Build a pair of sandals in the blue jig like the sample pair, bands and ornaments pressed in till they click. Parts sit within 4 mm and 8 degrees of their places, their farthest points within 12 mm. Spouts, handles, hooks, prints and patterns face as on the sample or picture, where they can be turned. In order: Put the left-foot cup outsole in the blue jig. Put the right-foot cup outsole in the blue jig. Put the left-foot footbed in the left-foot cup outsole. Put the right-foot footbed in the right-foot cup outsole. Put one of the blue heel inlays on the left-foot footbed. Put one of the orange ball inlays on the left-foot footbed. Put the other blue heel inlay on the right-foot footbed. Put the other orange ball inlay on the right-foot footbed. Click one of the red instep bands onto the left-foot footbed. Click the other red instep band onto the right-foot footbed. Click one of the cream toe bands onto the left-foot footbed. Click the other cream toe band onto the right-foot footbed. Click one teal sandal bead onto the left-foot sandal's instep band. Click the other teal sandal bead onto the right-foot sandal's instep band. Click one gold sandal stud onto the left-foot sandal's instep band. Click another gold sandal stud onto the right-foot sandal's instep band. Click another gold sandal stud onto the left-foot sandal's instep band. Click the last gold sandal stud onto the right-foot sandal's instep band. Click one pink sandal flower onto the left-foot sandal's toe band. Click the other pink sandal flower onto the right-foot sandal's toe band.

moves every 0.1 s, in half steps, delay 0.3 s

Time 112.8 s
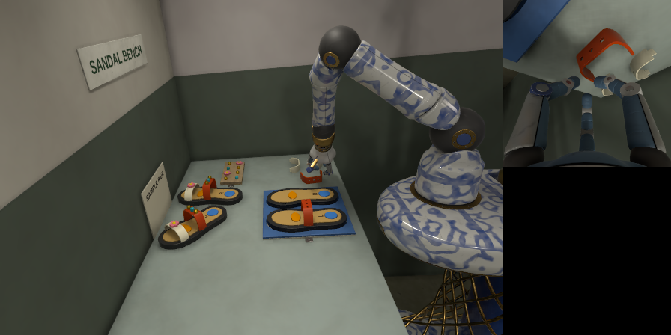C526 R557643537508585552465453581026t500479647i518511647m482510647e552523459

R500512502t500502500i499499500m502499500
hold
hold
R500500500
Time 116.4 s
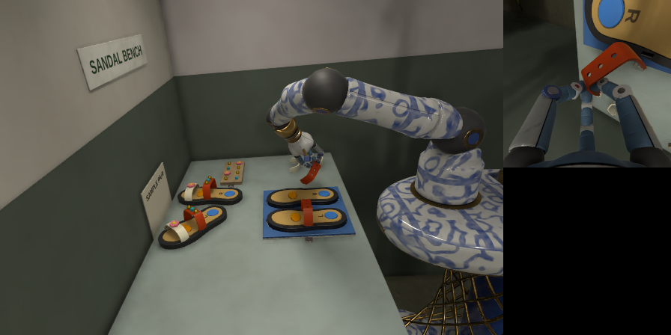C526 R548626520551580530419533549000t500493645i509505646m494503646e539541431

R479506463452476462500
R477514463451476464500
R479522465449478467500
R484536472458484471500
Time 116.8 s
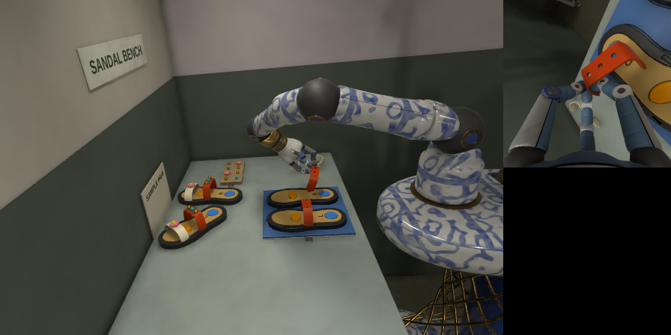C526 R543627510572567518431571510000t500493645i509505646m494503646e537547436

R489546479471490480500t501512493m519494488
R494532489485496492500
hold
hold
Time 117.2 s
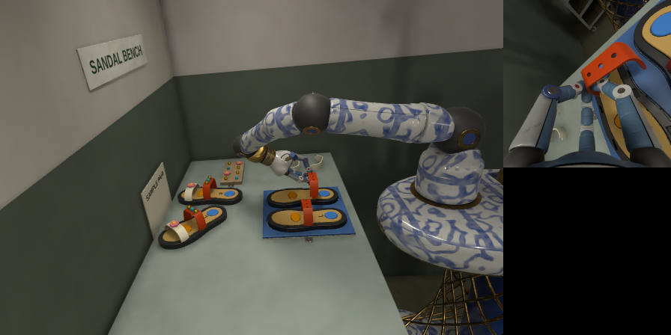C526 R539632503584553509450583475000t500493645i509505646m494503646e535557444

hold
R500500500 B501499500
B506493500
B513482500
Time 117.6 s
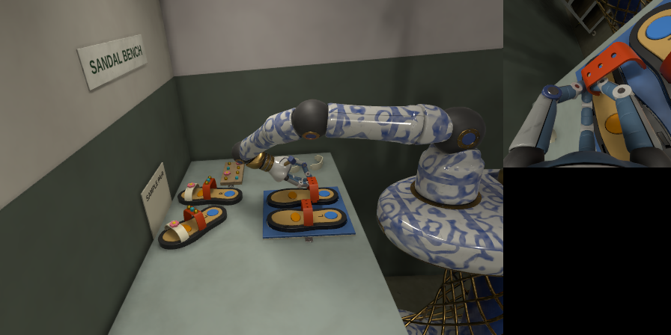C526 R539635502585552507452583471000t500493645i509505646m494503646e534561446

R499502504500500498500 B519474500
Re499508496 B518475500
B511486500
hold
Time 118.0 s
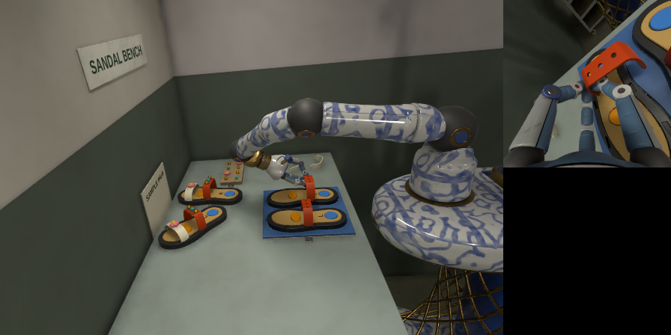C526 R536635505585553508451583471000t500493645i509505646m494503646e532561450

hold
Rt501512493i480487485m519495488
hold
hold
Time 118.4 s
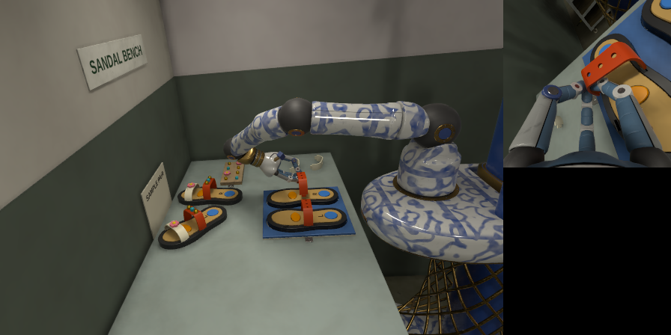C526 R531635513585552507452583471000t500493645i509505646m494503646e526562457

R502510500500504502500t501512493
R500522500501506504500t501512494
R500524500t501512494
R500520498500502502500t501512494i479487485
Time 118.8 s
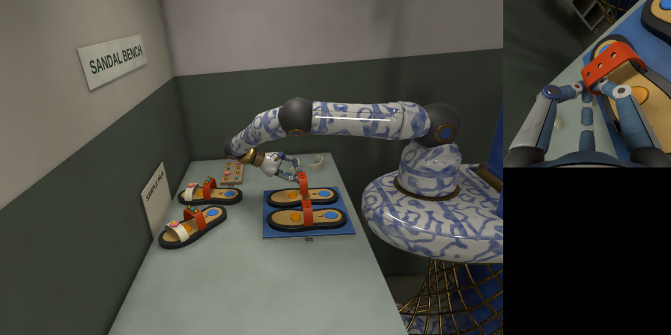C526 R531635512585552507452583471000t500493645i509505646m494503646e527562456

R500512500t501512493
Rt501512493
R500500500t501512493m519495489
Rt501512493
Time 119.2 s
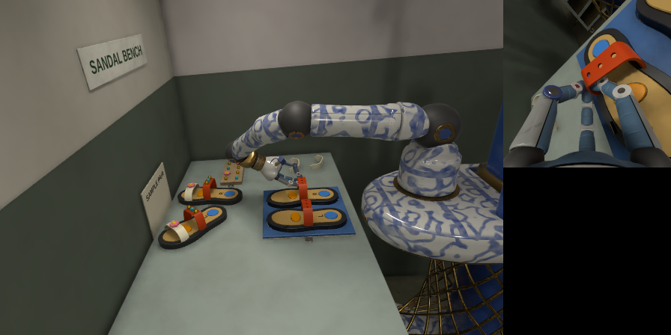C526 R532640512584553505450582473000t500493646i509505646m494503646e527565458

Rt501509495i484490489m514496492
Rt500503499i494496497m505499498
Rt500499500i501500500m499500500
Rt500499500i501500500m499501500
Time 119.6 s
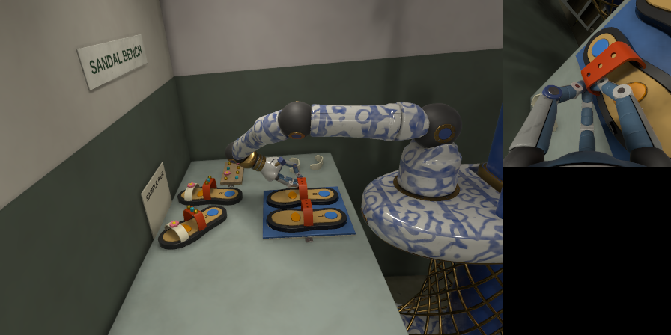C526 R532640512584553505450582473000t500493646i509505646m494503646e527565458

Rt500498499i501500499m499501499
Rt500498499i501501499m498501499
Rt500494500i504502499m494504500
Rt500492501i506504500m491506501
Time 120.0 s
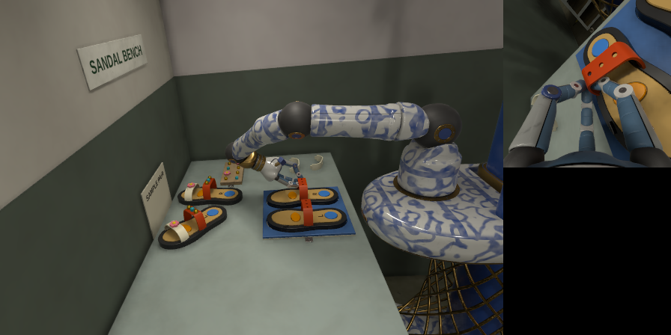C526 R532640512584554505450582473004t500491646i512506647m493504646e527565458

Ri505503500m493504501
Ri501501501
R498498500t500498500
R488496500
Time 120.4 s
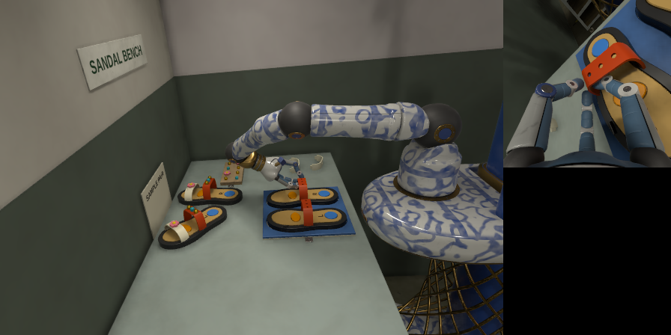C526 R532640512584554505450582473014t500486646i515508646m488507646e527565458

R476494501
R468494502
R470488502t500502501i497499500m503499500
R486464498499500506500t500504501i495497500m505498500
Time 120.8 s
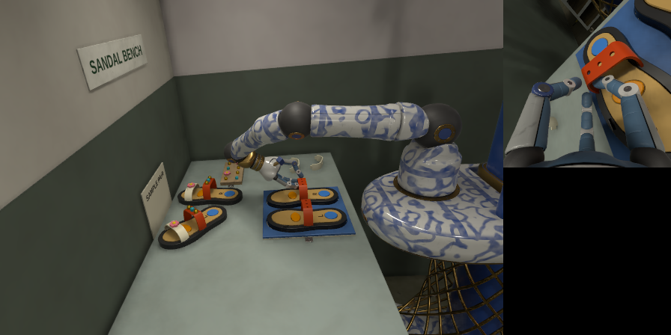C526 R530640512584554505450582473021t500482646i516509647m484509647e527565459

R501438496498498514500t500505500i495497500
R509438491495498525500t500506500i495497500m505497500
R512454486492496533500t500504498i495497497m505497497e519398461
R514470486493496535500t500511495i486492492m514492492
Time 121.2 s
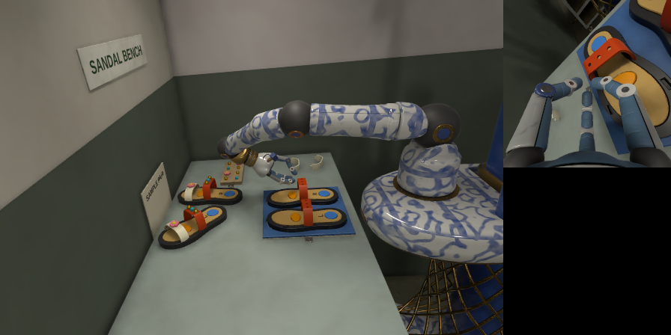C526 R525636512583555505448581473017t500483647i514508647m486508647e527565461

R514480486493496537500t500503499i496498498m503498498
R514486488493494537500t500507497i491495495m509495495
R514490488495494537500t500501500i497499499m502499500
R514496486495494537500t500498501i503502502m497502502
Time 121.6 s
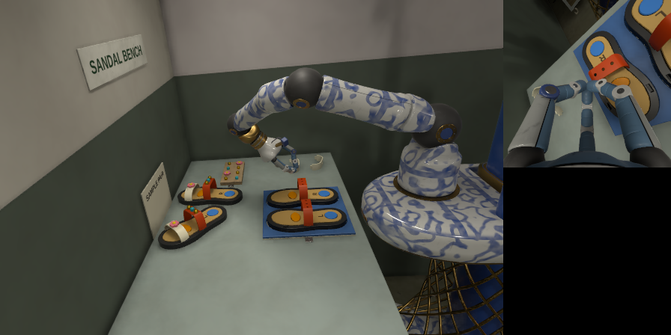C526 R527626510569572504432566468000t500491645i507504644m493504644e531544453

R514498486495494539500
R514500486495494539500t500499501
R516502488495494537500
R516504488497494537500
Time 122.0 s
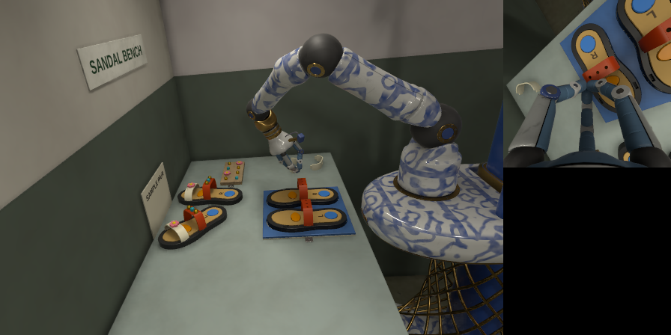C526 R530625507543590502417540461002t500490646i508504646m492504645e540525450

R514510486497494537500e555450517
R513522488496494533500e542466525
R509532491498496527500
R506532497500498514500
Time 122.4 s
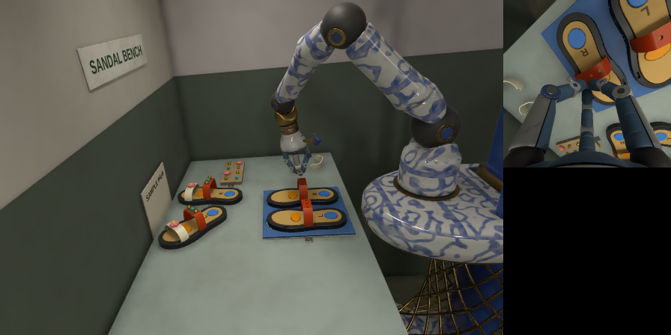C526 R532626504515599501411514457005t500490647i509505646m491505646e553511452

R504528499
R500526498
R500530500
R500532500t500499501m500500501
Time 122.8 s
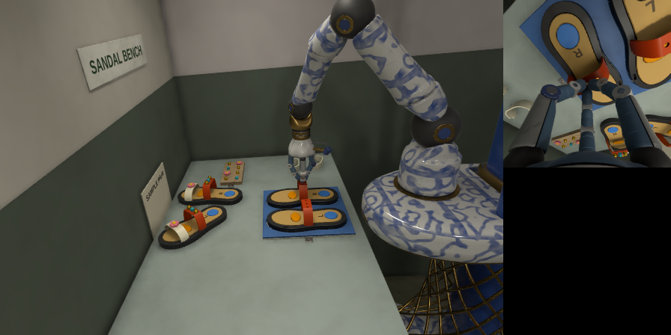C526 R533632502500600500411500454005t500490646i509505646m491505646e559506457

Rt500502500i497497499m503497499
Rt500507496i490493494m510493494
Rt500513493i482489489m518489489
R497526496t500514492i482489487m519488487
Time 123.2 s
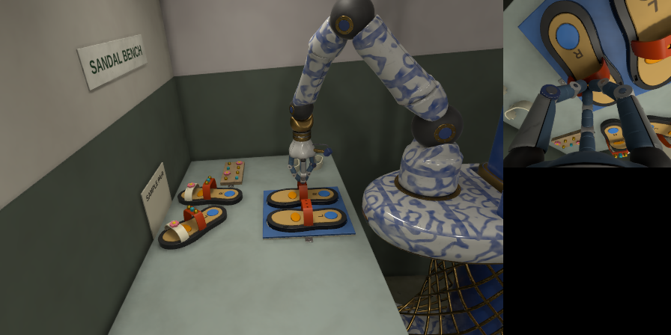C526 R534633502499600500411499454005t500491645i509506645m491506646e558507458

R501506496t500508496i488493492m513491492
R505488503500502500500t500498501i500499499m502497499
R508472529503506506500t500486503i512506503m489505503
R510464559508512511500t500486503i512507503m488506503
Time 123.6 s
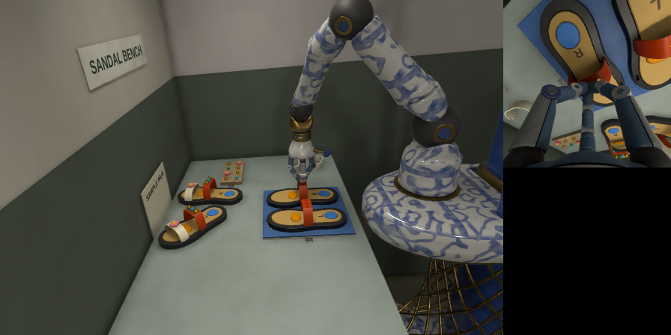C526 R533633503499600501411499454000t500494643i505504643m493505643e558507458

R510478585510518517500
R509496598511522519500e511504553
R510504606511522521500e508512561
R510508606511522521500
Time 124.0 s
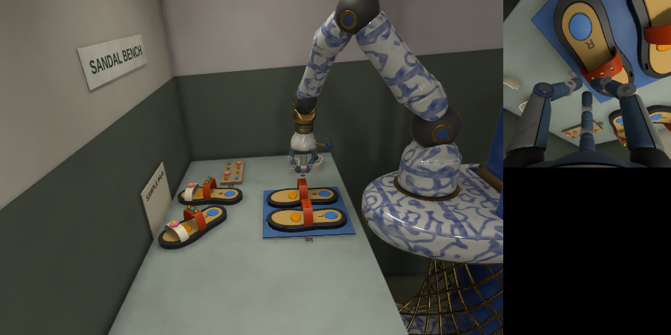C526 R535629509495600504409497458015t500483646i513507645m487507646e562505460

R512510603511522521500
R512510603509520523500
R510512604509520523500
R510510604507520523500
